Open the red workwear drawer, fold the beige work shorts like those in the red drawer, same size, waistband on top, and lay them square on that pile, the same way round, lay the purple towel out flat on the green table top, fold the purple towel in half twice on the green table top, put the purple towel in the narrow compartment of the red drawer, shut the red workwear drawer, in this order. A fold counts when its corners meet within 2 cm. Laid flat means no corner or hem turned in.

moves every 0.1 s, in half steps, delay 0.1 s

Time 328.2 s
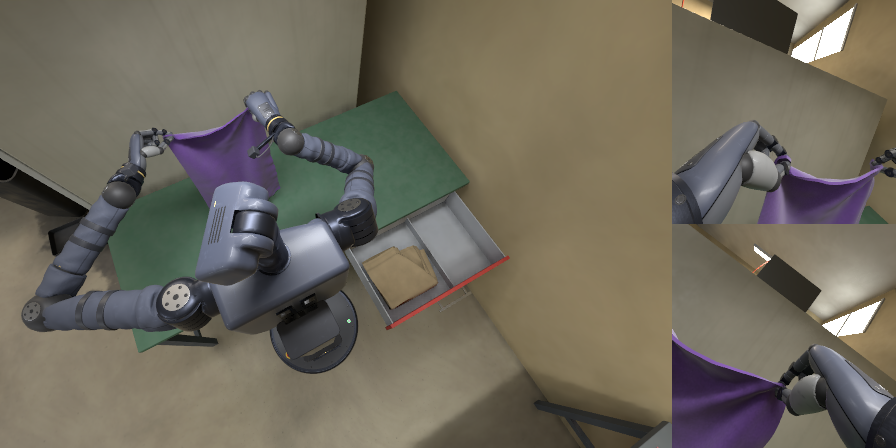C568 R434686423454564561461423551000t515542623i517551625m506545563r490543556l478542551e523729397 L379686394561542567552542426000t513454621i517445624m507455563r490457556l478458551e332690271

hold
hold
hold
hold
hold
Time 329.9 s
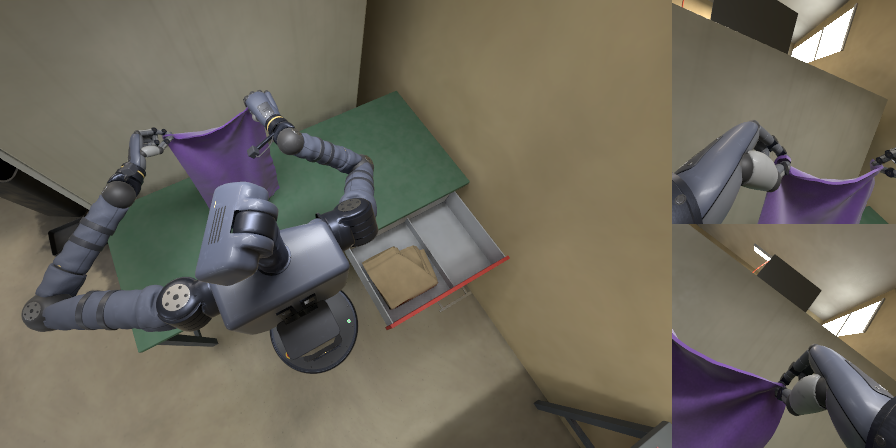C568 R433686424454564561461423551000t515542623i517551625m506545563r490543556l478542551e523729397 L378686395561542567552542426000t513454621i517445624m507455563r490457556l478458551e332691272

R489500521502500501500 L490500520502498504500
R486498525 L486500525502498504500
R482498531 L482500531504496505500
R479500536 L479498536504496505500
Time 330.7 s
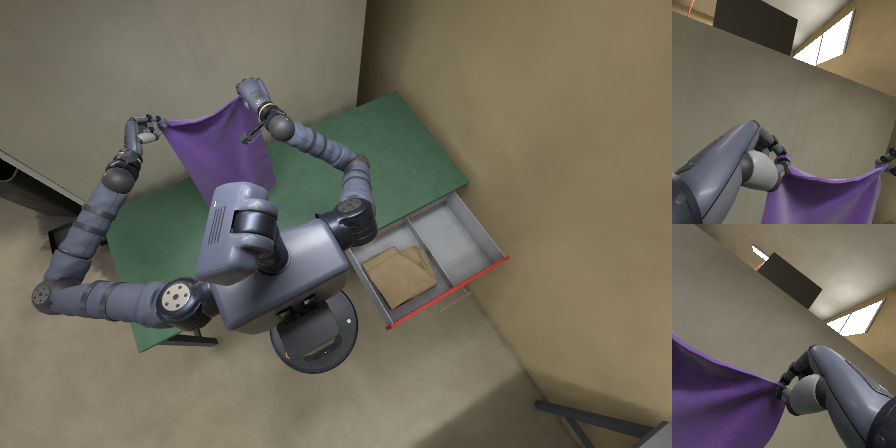C568 R425686438453562562463422550000t515542623i517551625m506545563r490543556l478542551e517728398 L370686409555543572553550431000t513454621i517445624m507455563r490457556l478458551e333694284

R470500554503500502500e484490506 L469500551506494509500
R471502553e483488508 L471500553506492509500
R471502553503500502500 L471500553507492507500
R470500554502500504500 L471500553507494507500
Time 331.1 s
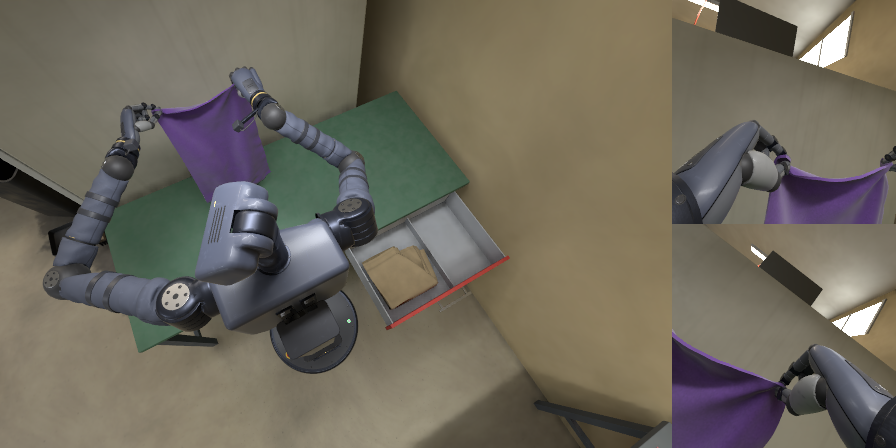C568 R418686450453561564463421549000t515542623i517551625m506545563r490543556l478542551e513726400 L363686421549542576552556436000t513454621i517446624m507455563r490457556l478458551e334696293

R471500555502502504500 L471502553506494509500
R470502554 L470502554506494509500
R471504553503500502500 L470502554506492509500
R471502553503500502500 L472502554507492507500
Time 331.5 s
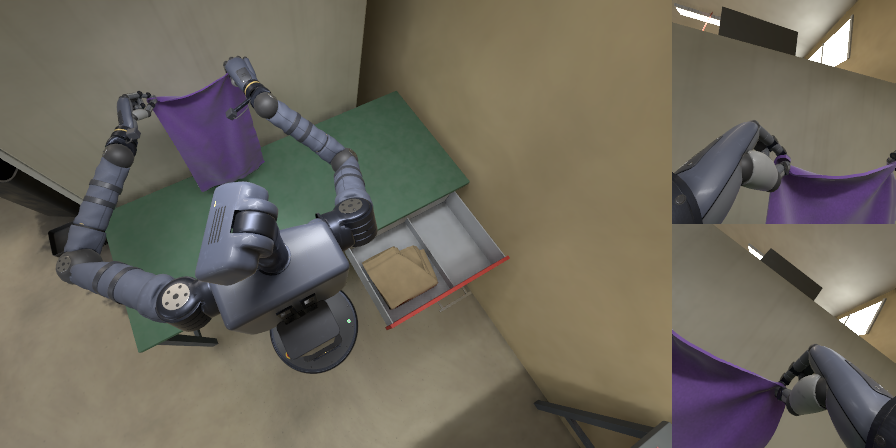C568 R412687462452559565465419548000t515542623i517551625m506545563r490543556l478542551e507724401 L357687433543542580551562440000t513454621i517446624m507455563r490457556l478458551e338697304

R473502552 L475502550507494507500
R473502549503502502500 L474502547506494506500
R477506542 L474504543504496505500
R479510536503500502500 L479510536
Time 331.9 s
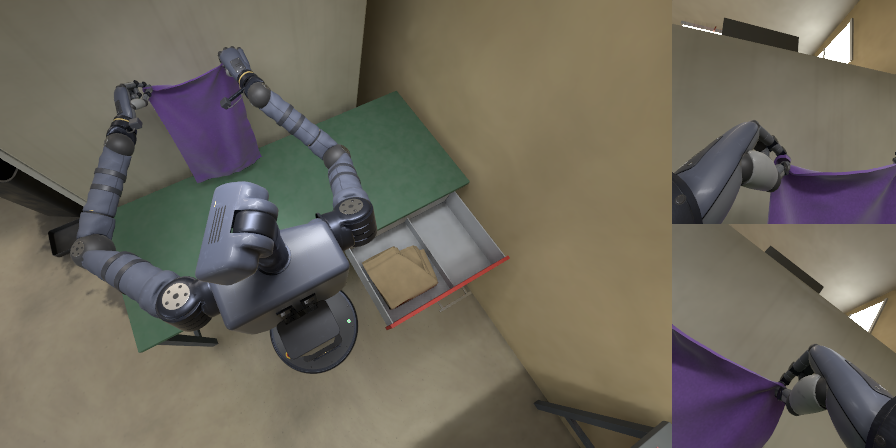C568 R406688474452557566466418546000t515542623i517551625m506545563r490543556l478542551e500720401 L351688444538540583550567445000t513454621i517446624m507455563r490457556l478458551e342698313

R483512530 L483510530502498501500
R488514523501500503500 L488512526
R492510519 L490512520
R493508515 L491508513
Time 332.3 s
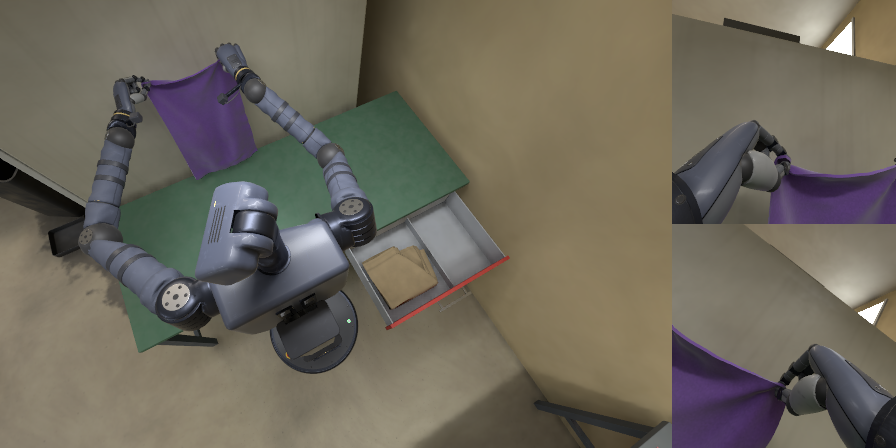C568 R402690480451556566466417545000t515542623i517551625m506545563r490543556l478542551e496719401 L347690451537540584550568446000t513454621i517446624m507455563r490457556l478458551e345696319

R495504508502500501500 L495504508
R497502505 L497502505
Re503496502
hold
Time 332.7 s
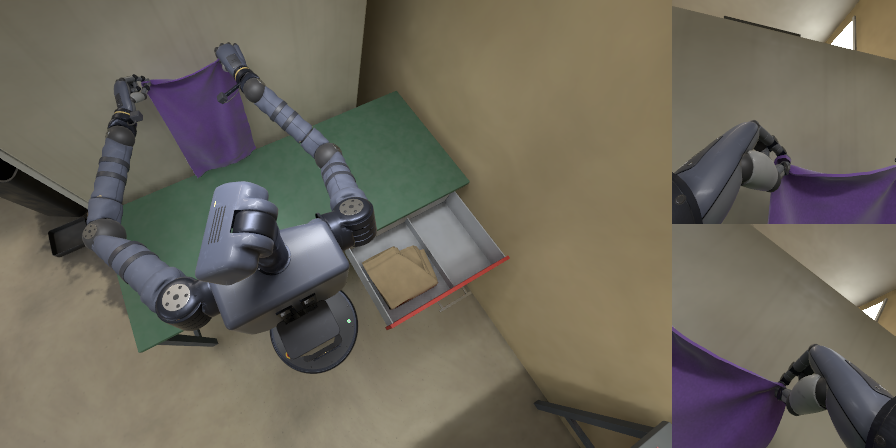C568 R401692482451556567467417545000t515542623i517551625m506545563r490543556l478542551e495719401 L346692453537540584550568446000t513454621i517446624m507455563r490457556l478458551e346696320

hold
hold
hold
R500504500 L500504500
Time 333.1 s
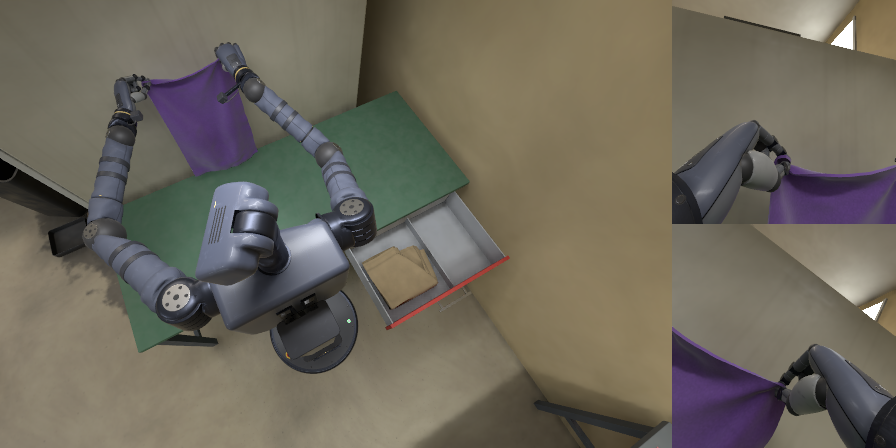C568 R401691482450556567467417545000t515542623i517551625m506545563r490543556l478542551e496718401 L346691453537540584550568446000t513454621i517446624m507455563r490457556l478458551e346696320

R499508502 L499506502
R499512502 L498512503
R501518503 L499518502
R503526499 L501526498
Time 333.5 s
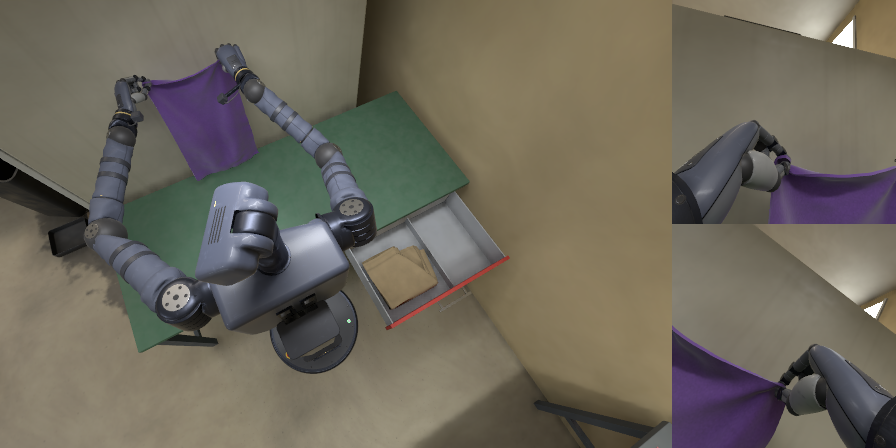C568 R401693483451556567467417545000t515542623i517551625m506545563r490543556l478542551e496720401 L346694453537540584550568446000t513454621i517446624m507455563r490457556l478458551e347698321

R504530493498502499500 L504530493
R510526480 L510528480
R516520468498500499500 L516522468
R519520463 L519520463
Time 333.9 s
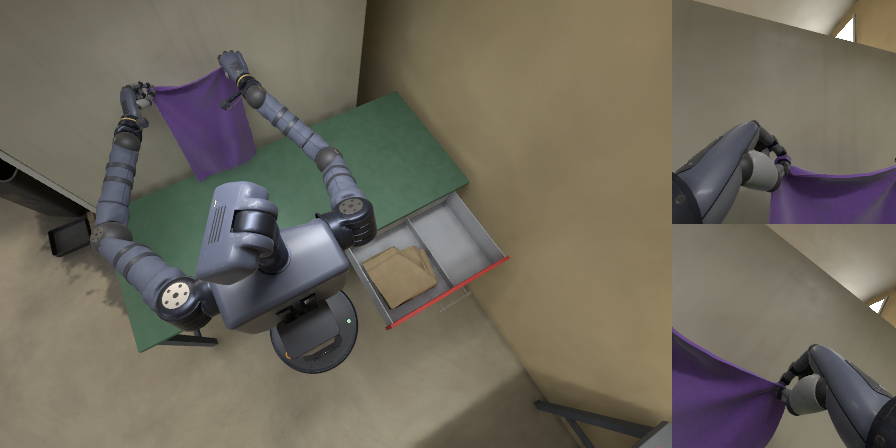C568 R402700480451557567466418546000t515542623i517551625m506545563r490543556l478542551e498725399 L347700451537540584550567446000t513454621i517446624m507455563r490457556l478458551e346705317

R519520463498500499500 L519520463
R519524467497500498500 L519524467
R518526471 L517526470
R516528472497500498500 L517528470
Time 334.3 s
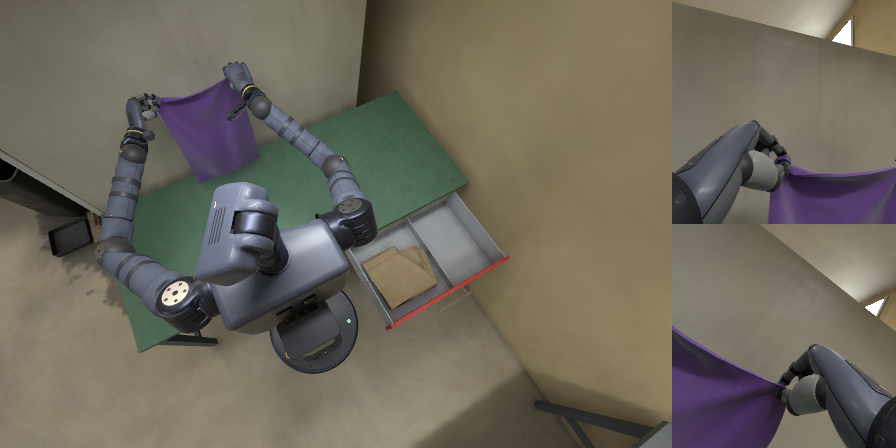C568 R406704473452558566465419547000t515542623i517551625m506545563r490543556l478542551e503731396 L351704443536540584550568446000t513454621i517446624m507455563r490457556l478458551e346715310

R517528470 L517528470
R516526468497500498500e525520487 L516528468
R516528468e525518487 L516526468
R515528469498500499500 L518528469
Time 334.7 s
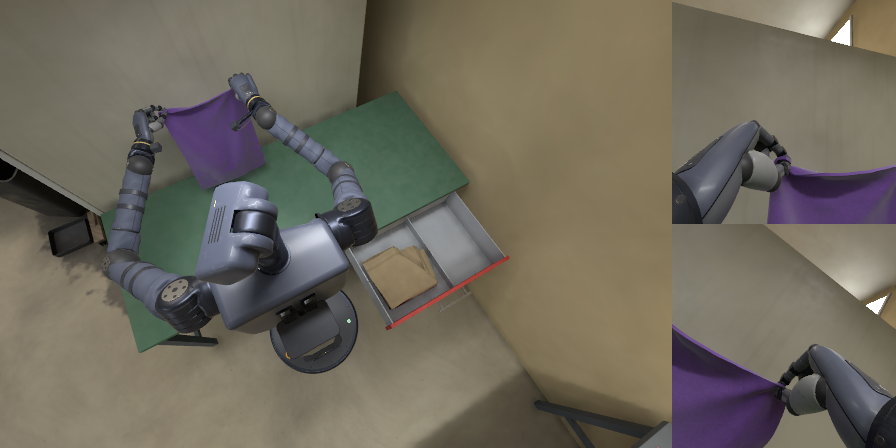C568 R410710466453560564464420548000t515542623i517551625m506545563r490543556l478542551e509736393 L354711436536540584550568446000t513454621i517446624m507455563r490457556l478458551e347723304

R517530473497500498500 L518530471
R517528473 L516530472e502522471
R516528472498500499500 L516528472e502520471
R515528469497500498500 L517530470e507528471
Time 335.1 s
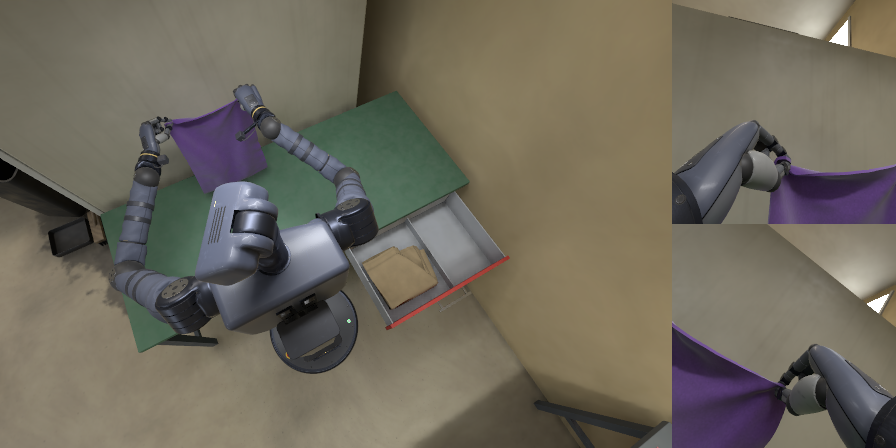C568 R413717460453562563463421550000t515542623i517551625m506545563r490543556l478542551e513741389 L358717430536540584550568446000t513454621i517446624m507455563r490457556l478458551e348729298

R515528469 L517530470e513532473
R515528474 L516528472e512528474
R512526477498500499500 L514524475e512526477
R510522480 L510522480e510522480
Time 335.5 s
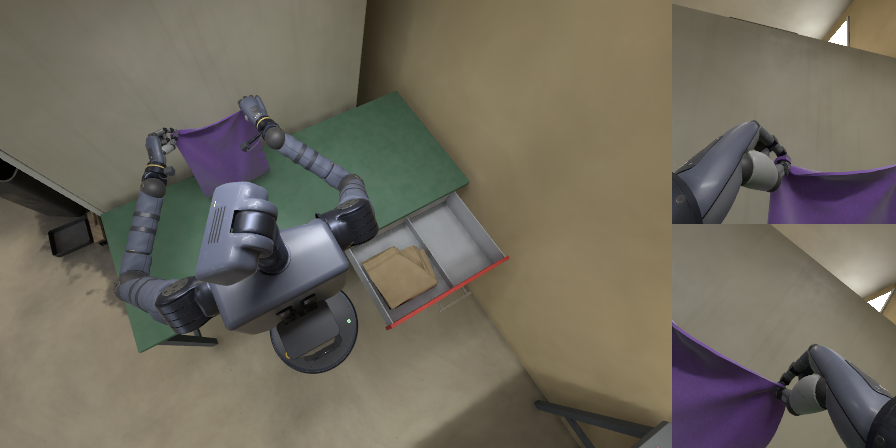C568 R416723454454563563462422551000t515542623i517551625m506545563r490543556l478542551e517745385 L361723424537540584550568446000t513454621i517446624m507455563r490457556l478458551e351735292

R508516484497502498500 L509516487e510516485
R505510489 L507512490e507510490
R504506493 L504506493e503506495
R502504497 L502504497e502502497
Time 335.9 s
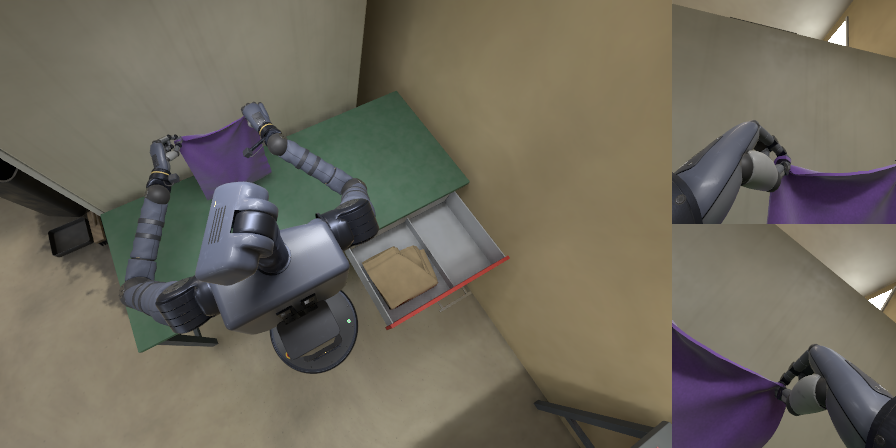C568 R418726451455564562462424552000t515542623i517551625m506545563r490543556l478542551e519747383 L363726421537540584550568446000t513454621i517446624m507455563r490457556l478458551e352738289

hold
hold
hold
hold
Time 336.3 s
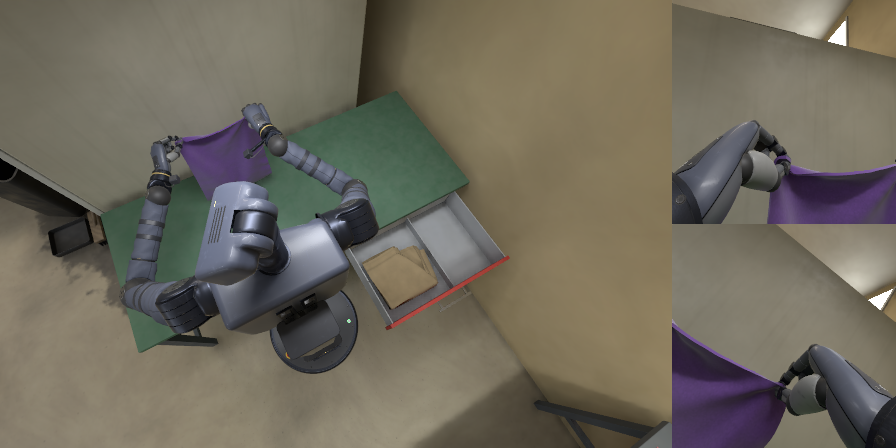C568 R418727451455564562462424552000t515542623i517551625m506545563r490543556l478542551e519747383 L363727421537540584550568446000t513454621i517446624m507455563r490457556l478458551e352738289

hold
hold
hold
hold
hold
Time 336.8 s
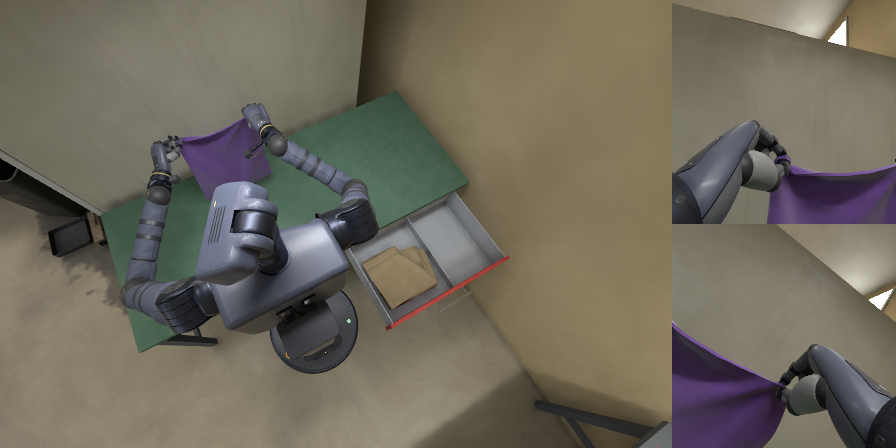C568 R418726451455565562462424552000t515542623i517551625m506545563r490543556l478542551e519747383 L363727421537540584550568446000t513454621i517446624m507455563r490457556l478458551e352738289

hold
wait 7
R502502497 L502502497499500502500
R503506492 L503506492499502502500
R506512487 L505512484498502503500
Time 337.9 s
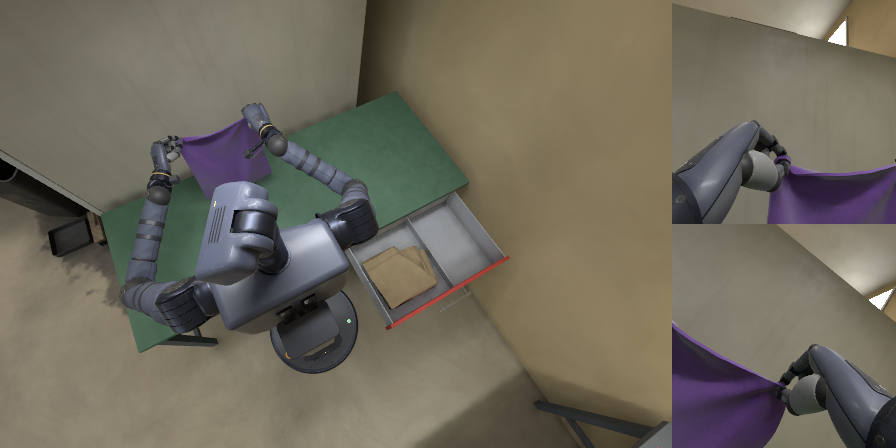C568 R418727450455565562462424552000t515542623i517551625m506545563r490543556l478542551e519747382 L363727421536540584550568446000t513454621i517446624m507455563r490457556l478458551e352737289

R508518481 L509518479500504504500
R512526474498500499500 L511526472500506507500
R516532468 L513532465502506508500
R517538463498500499500 L516536460501506510500
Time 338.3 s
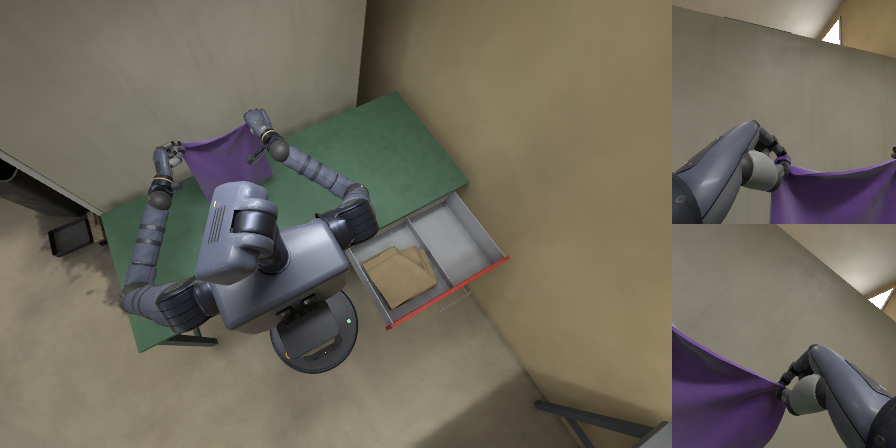C568 R420731446455565561462424552000t515542623i517551625m506545563r490543556l478542551e522751377 L365732416538542582545569444000t512454621i517446624m507455563r490457556l478458551e352739283

R519540460 L517538459501508510500
R519540460498500499500 L517540456501508510500
R517542459 L517542456500508512500
R517542459498500499500e525518461 L518542457500508512500
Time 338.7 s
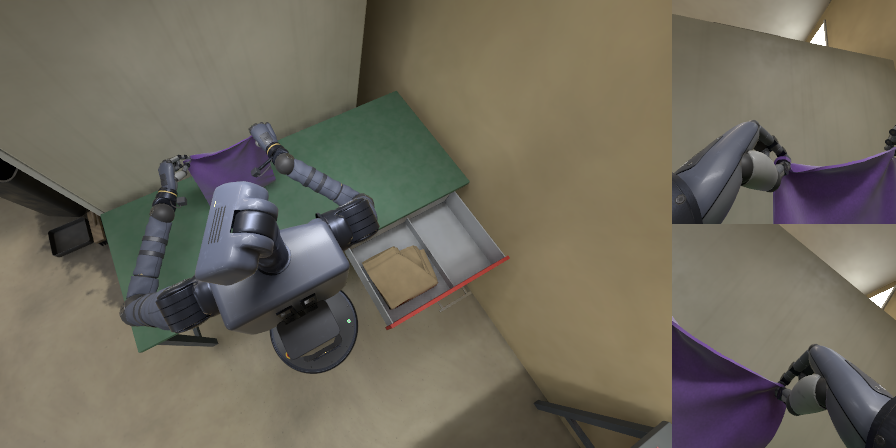C568 R424740437456566561461425553000t515542623i517551625m506545563r490543556l478542551e527756369 L368740407538545581537573442000t512454621i517446624m507455563r490457556l478458551e354742274

R517542459e525516461 L517540459501508510500
R519542460498500499500 L517540459499506509500
R519542460 L518542457498506506500
R517542459498500499500 L518542457
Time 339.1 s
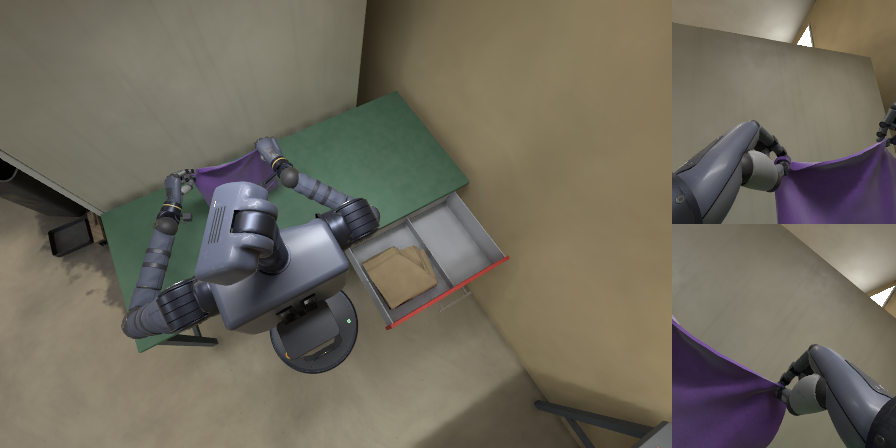C568 R428749429456567560460425554000t515542623i517551625m506545563r490543556l478542551e533759359 L372749398539548579529575440000t512454621i517446624m507455563r490457556l478458551e357744266

R517542459498500499500 L518542457
R517542459 L517542459
R517542459498500499500 L517542459
R519542460 L518544457
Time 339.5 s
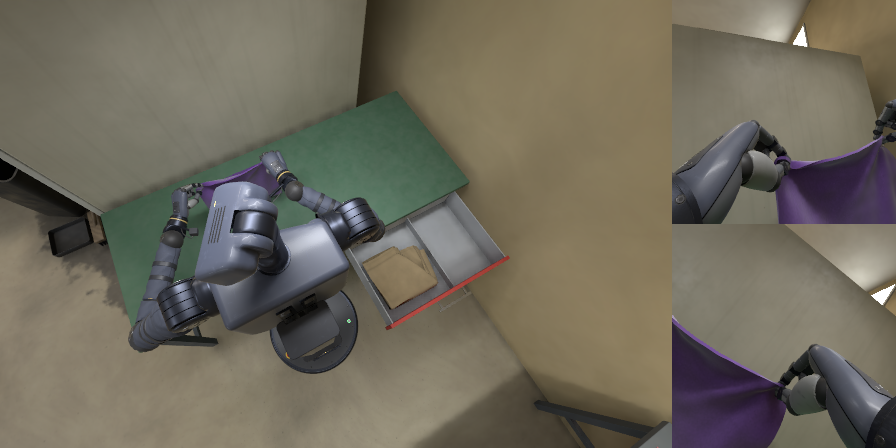C568 R432758420456567560460426554000t515542623i517551625m506545563r490543556l478542551e537762348 L376759388540548578528575440000t512454621i517446624m507455563r490457556l478458551e363748257

R519542460e519506448 L518542457
R517544459498502499500 L517542459
R517544459 L517542459
R519544460498500499500 L517544459
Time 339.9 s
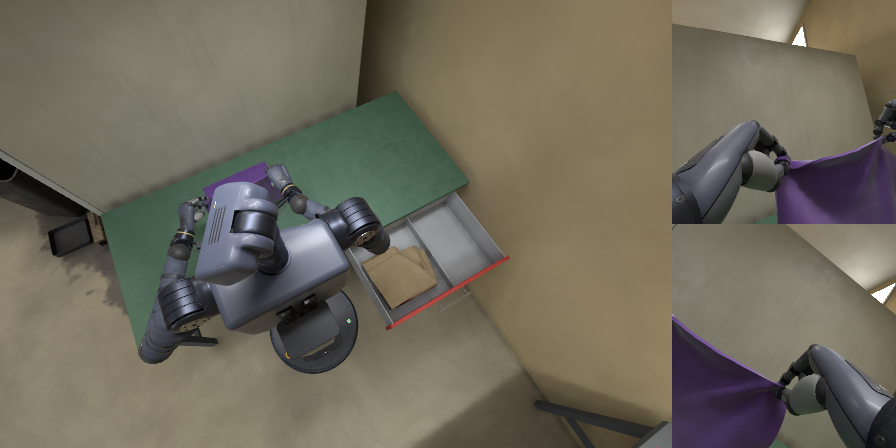C568 R435768411457568559460427555000t515542623i517551625m506545563r490543556l478542551e540763336 L380768379540548578528575440000t512454621i517446624m507455563r490457556l478458551e371751249

R519542460 L518544457
R517542459498500499500 L518542457
R518542457e508496441 L517542459
R520544458498500499500e506494439 L517544459501500503500
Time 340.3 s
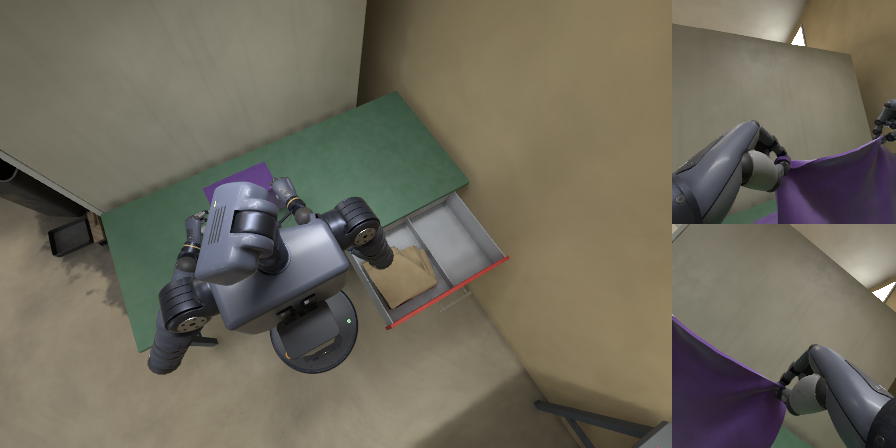C568 R439777402457569558459428555000t515542623i517551625m506545563r490543556l478542551e542763323 L383777370540548578528575440000t512454621i517446624m507455563r490457556l478458551e378752242

R519544460e501492436 L519544460501502503500e520498477
R519544460e500490438 L519542460500506504500
R517542459e503488444 L517542459499508509500
R519544460498498499500e512486463 L517544459500508512500
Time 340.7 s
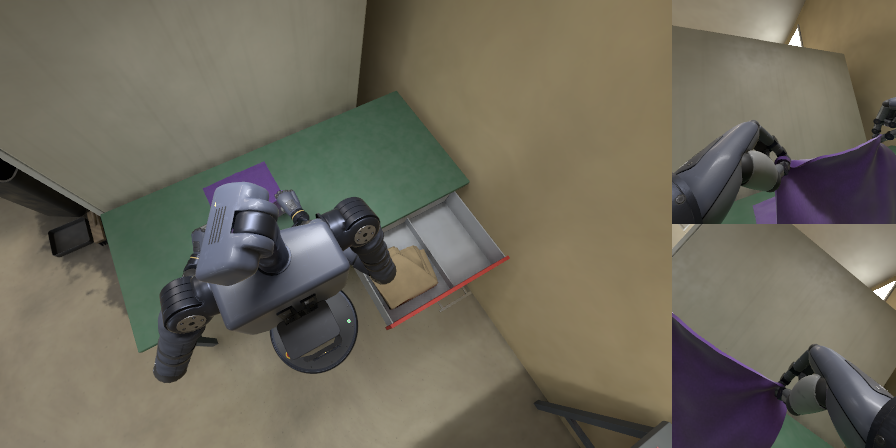C568 R443786393457569558459428556000t515542623i517551625m506545563r490543556l478542551e543761310 L387786361540549577524576439000t512454621i517446624m507455563r490457556l478458551e381752238

R521542461e525486487 L519542460501508510500
R521544461e533488505 L521542461499510509500
R521544461e533488512 L521542461498510511500
R521544461498498499500e529488514 L519542460500508512500
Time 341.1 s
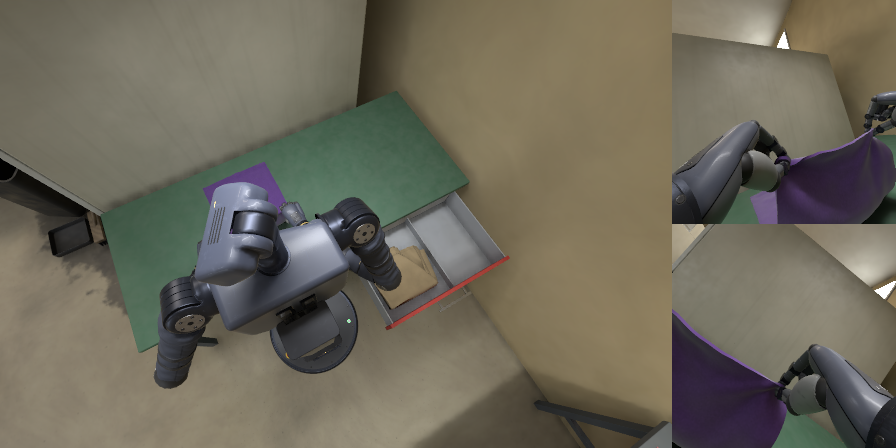C568 R448795384457570557458429556000t515542623i517551625m506545563r490543556l478542551e549758309 L391795352541552575514577438000t512454621i517446624m507455563r490457556l478458551e382751235

R519542460e526490512 L519542460501508510500
R520542458e521492511 L520542458499510509500
R520542458e516494508 L519542460499510509500
R519544460500498500500e513494506 L519542460500510512500
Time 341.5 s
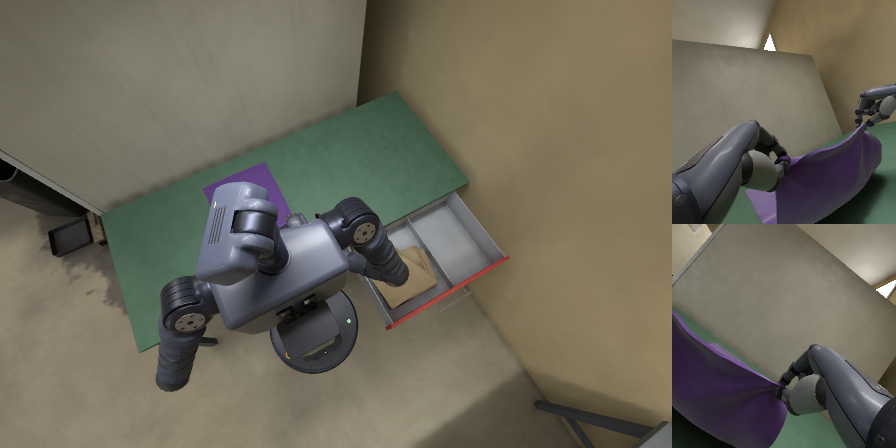C568 R452805376457571556457429556000t515542623i517551625m506545563r490543556l478542551e554756312 L395805343542556572504578437000t511454621i517446624m507455563r490457556l478458551e384751233

R519544460 L519542460500508512500
R519542460 L519540460497508515500
R519540460 L521540461498510518500
R519540460 L521538461497510519500t509469481
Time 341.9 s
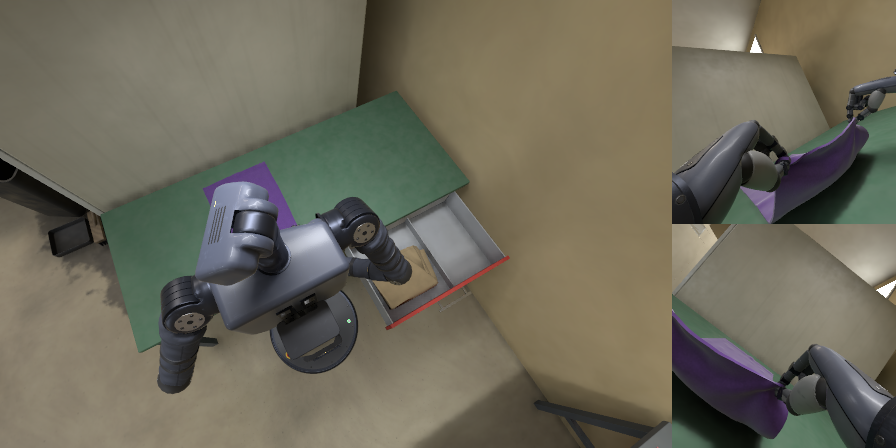C568 R456814367456570556456429555000t515542623i517551625m506545563r490543556l478542551e555756312 L399814335540560569492577437000t511453621i517446624m507455563r490457556l478458551e386750232

R519540460 L521538461496508521500
R521540461 L521538461496510521500
R521540461498500499500 L521538461497510519500
R520540458 L522538459498508518500
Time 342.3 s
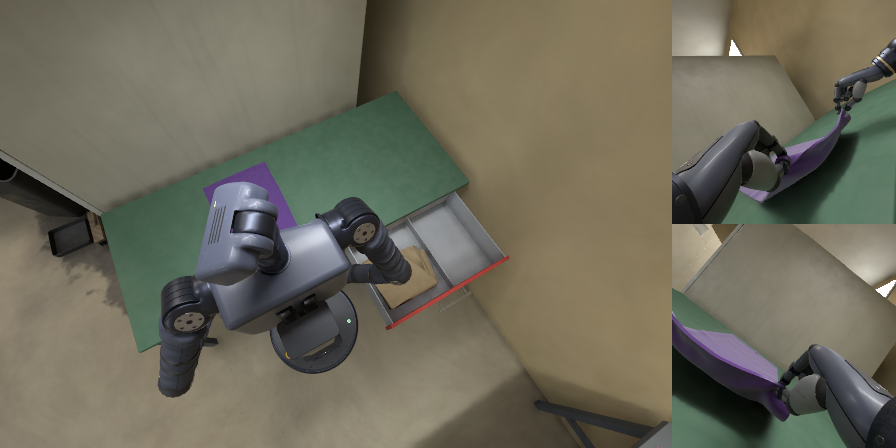C568 R460822358456570556456429555000t515542623i517551625m506545563r490543556l478542551e554756312 L404822326535567565476573436000t511453620i517446624m507455563r490457556l478458551e387750230

R519540460 L523540460499506513500
R519538463 L522538462
R520534465 L520534465
R517528470 L516528472499500502500
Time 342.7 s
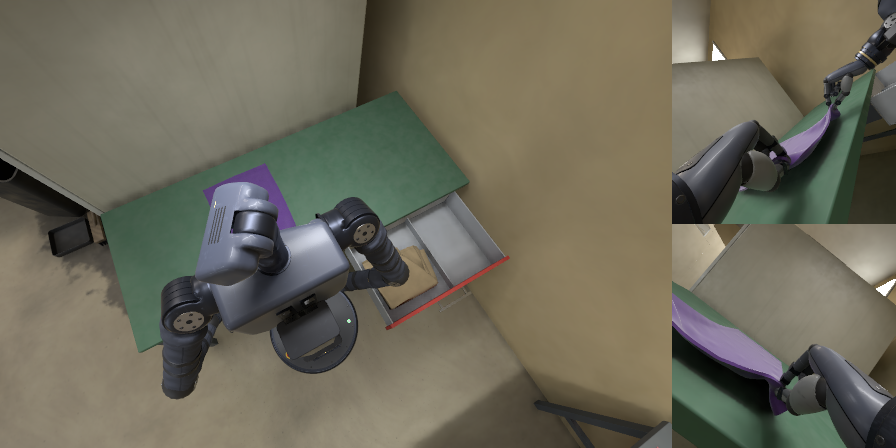C568 R464831350457571556456429556000t515542623i517551625m506545563r490543556l478542551e552757311 L408831318532570563469571437000t511453620i517446624m507455563r490457556l478458551e392751229

R512524477 L511522479
R507516485e491502492 L508514484
R505508492e494500491 L507508490
R503504495e498500496 L502504497
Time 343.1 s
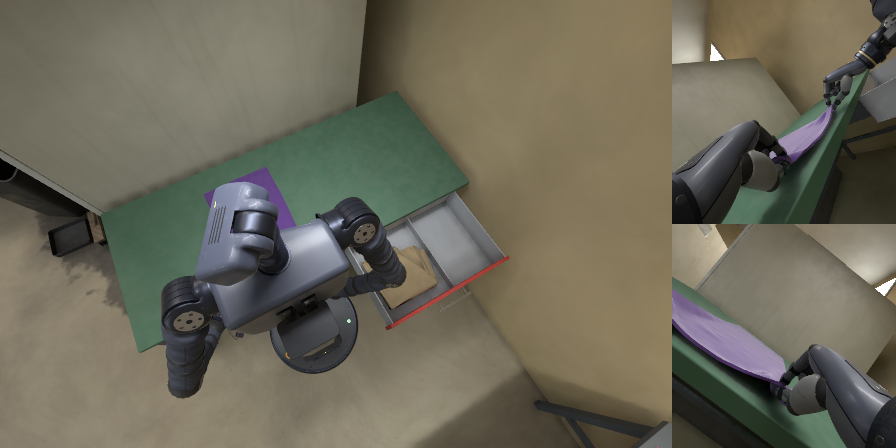C568 R467835345456571556456429556000t515542623i517551625m506545563r490543556l478542551e550757309 L410835313531571563468571437000t511453620i517446624m507455563r490457556l478458551e394752230

L500502500
hold
hold
R500500500501498503500 L498500499503498499500
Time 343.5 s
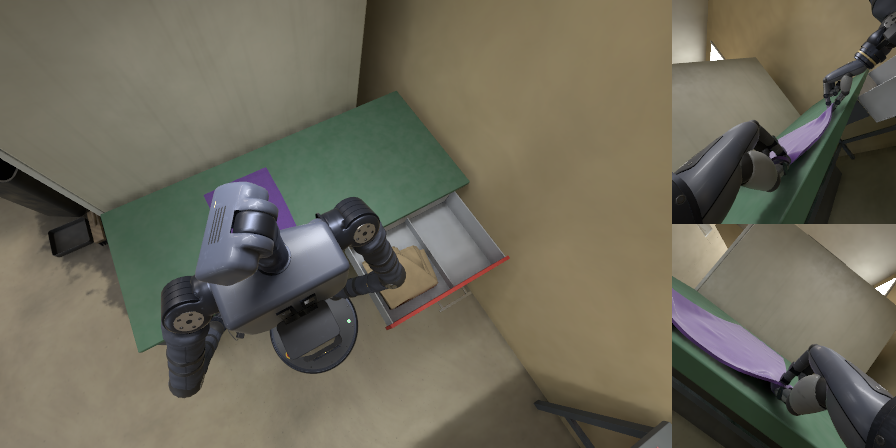C568 R467835345457571556456429556000t515542623i517551625m506545563r490543556l478542551e550758310 L411835313531571563468571437000t511453620i517446624m507455563r490457556l478458551e394752230

R501500498502496504500
R503502499507494504500 L499502497506496499500
R503502499507494507500 L498502496507494497500
R503504499507492507500 L498504496508492495500
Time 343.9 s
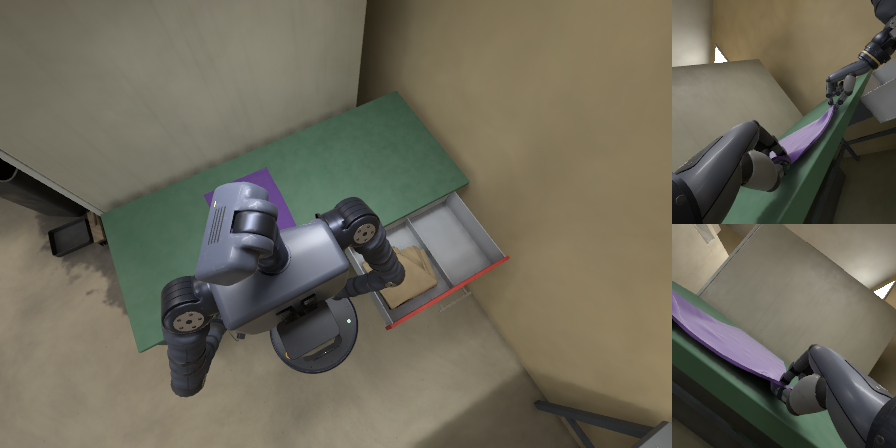C568 R467836345452567556457426551000t515542623i517551625m506545563r490543556l478542551e549758312 L410835312531568567471573438000t511453620i517446624m507455563r490457556l478458551e396753231

R503504499507492507500 L497504498507492497500
R504502500507492507500 L498502496508494498500
R503502499507492507500 L498502496509494497500
R503504499507494507500 L498504496508494495500
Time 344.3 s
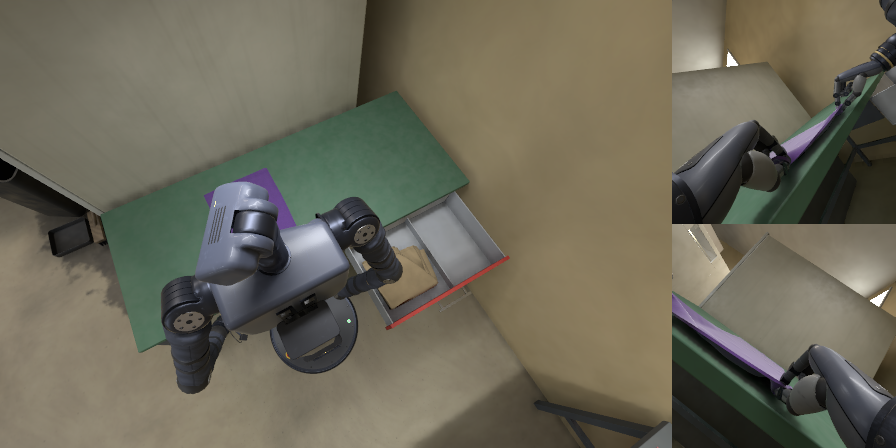C568 R468836345445561557458421544000t515542623i517551625m506545563r490543556l478542551e547760315 L409836312529563572476578442000t511453620i517446624m507455563r490457556l478458551e398755233

R503502499507494507500 L499504497507494497500
R503502499506494506500 L498502496506494499500
R503502499504496505500 L497500498504496498500
R502502501503498502500 L498500499
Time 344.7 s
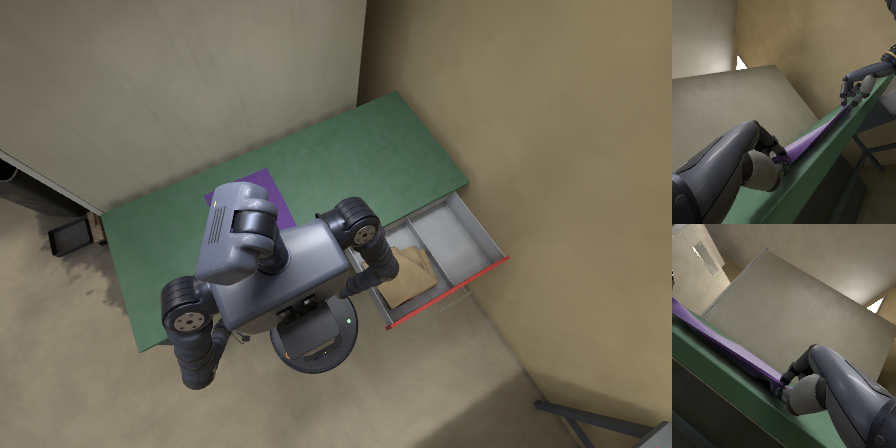C568 R468836345440556557460417539000t515542623i517551625m506545563r490543556l478542551e545761317 L409836311527559576480580444000t511453620i517446624m507455563r490457556l478458551e400757235

hold
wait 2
R500498500t506535480i508465477m500500501r500500501 Lt509472484i507533480m500500501r500500501l500500501
R500496500t503520491i504480489m500498503r500499502l501499503 L500496500t506488494i503519491m500502503r500501502l501501503
Rt501497500i500503499m500500506r500499505l501498507 Lt504508502i499499500m500500506r500502505l501502507
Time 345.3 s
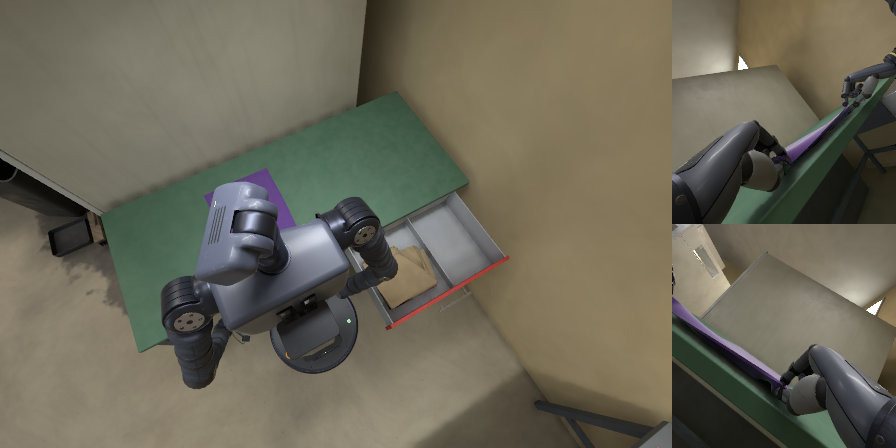C568 R468836345440556558459417538000t515542623i517551625m506545564r490543556l478542551e545761317 L409836312527559576480581444000t511454621i517446624m507455563r490457556l478458551e400756235

R503498499t501489501i499511500m500499506r500498505l500498505 L498496499t504515503i498491501m500501506r500502508l500501504
Rt501488501i498511500m500500504 Lt505516503i498490501m500500505l500501502
R500498500t501491501i498509501m500500502r500500502l500500502 Lt504511502i498491501r500501505l500500502
Rt500496501i499503501m500500502r500500502 Lt500503501i499497500m500500502r500500502
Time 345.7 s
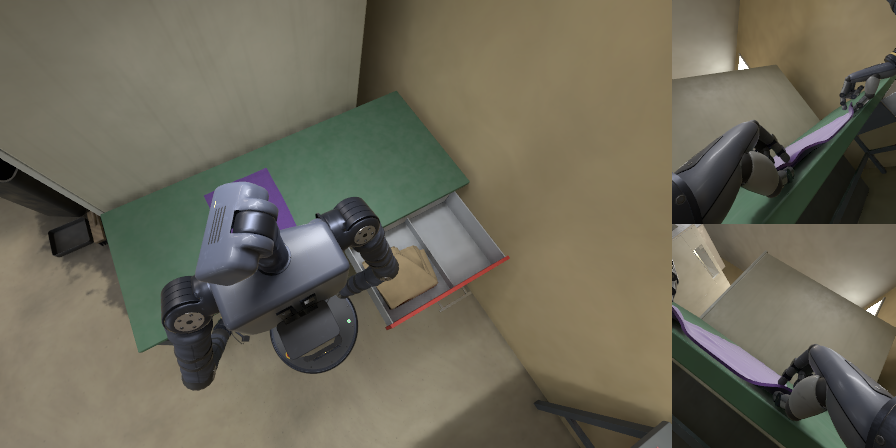C568 R468836345440556558460417538005t515533624i515562625m506543570r490541562l478539557e545761317 L409835311527559576480581444006t515468624i516438625m507457571r490459564l478460557e400756234

Rt500496501m500500502r500500502 Li500501500m499500502r500500501
R499500502i500498500m500500502r500500502l501500501 L502500501m499500502l501500501
Rm500500502r500500502 Lt500502501i500501500m500500502
R506500502t500496501m500500502 L498500496
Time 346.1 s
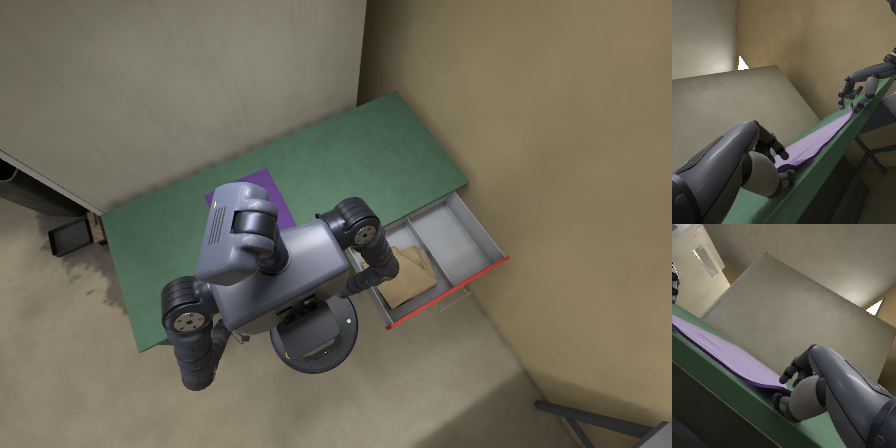C568 R468835345440556557460417538006t515532624i515563626m506543573r490541565l479539559e546761317 L409835312527559576480581444007t515469624i515437625m506457573r490460566l479460559e400756234

R515502503r500499501 L493502488t500503501i500499500m500500501l500501501
R521502501t500496501r500499501 L489502483
R522504500 L490500482
R522504500t499495501 L490500482t499505500
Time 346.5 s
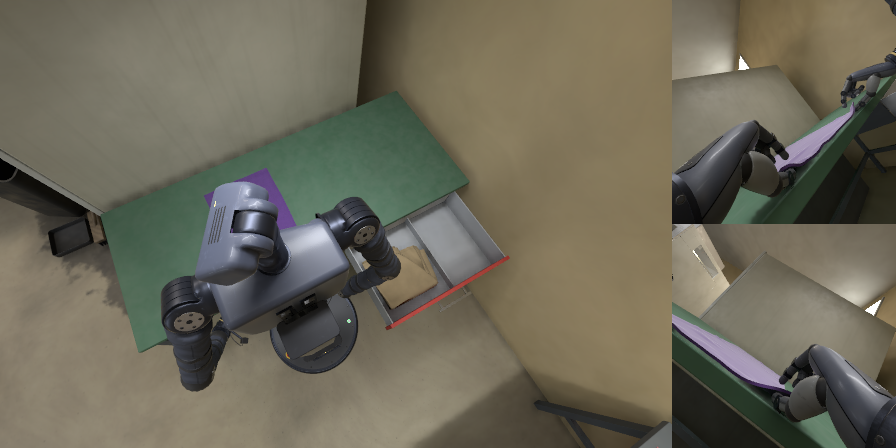C568 R472835345440556557460417539005t516533624i515562626m507543574r490540566l479539559e547760318 L407835309527559576480581444007t515468625i516436625m506457574r490460566l478461560e399755233

R522502500t499494501i500501500 L490502482
R522502500 L490502482t499505500
R522502500t498492502 L492500483t499506501
R520502499 L492500483
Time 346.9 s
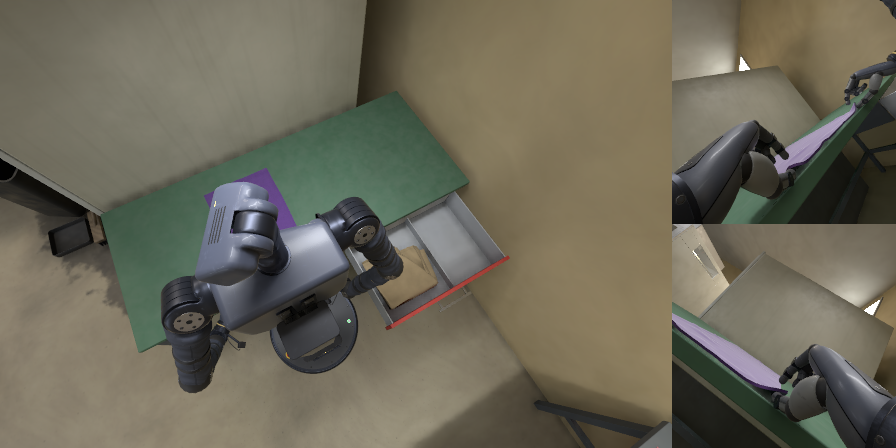C568 R476836345440556557460417538006t516533624i515563626m506543574r490540566l479539559e549759318 L405835305527559576480581444007t515469624i516436625m506457574r490460566l478461560e398755232

R521502497t498491502 L492500483t499506501
R522502495 L492500483
R522502495t498490501i500501500 L492500483t500506501
R521502497t498490501 L494498484
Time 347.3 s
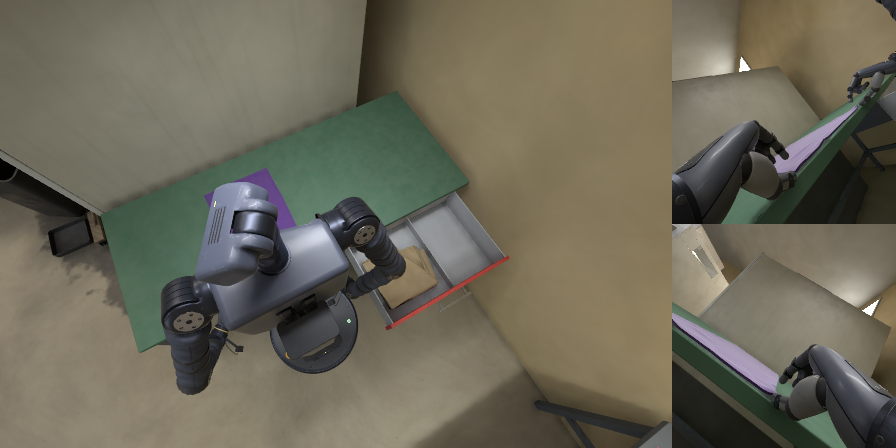C568 R480835344440556557460417538007t516532625i515563625m506543574r490540566l479539559e551758318 L404835301527559576480581444010t515472624i516436625m506457574r490460566l478461560e398754231

R521502497t497489501 L494498484t500503501
R519500496t499495500 L493496486t500497500
R518498495t501504499 L493498486i499499500
R515498495t501506499 L496498488
